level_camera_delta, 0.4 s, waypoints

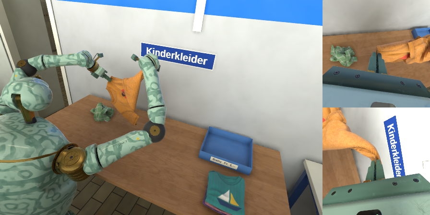R -27 327 969, 5 39 92, 18 -91 38, 2. L -304 464 1103, 51 74 45, 69 -4 -72, 3. Base. Camera 1665, 3 51 86, 100 -6 0

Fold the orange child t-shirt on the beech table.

R500500500500500500498 L500500500500500500497 B500500500
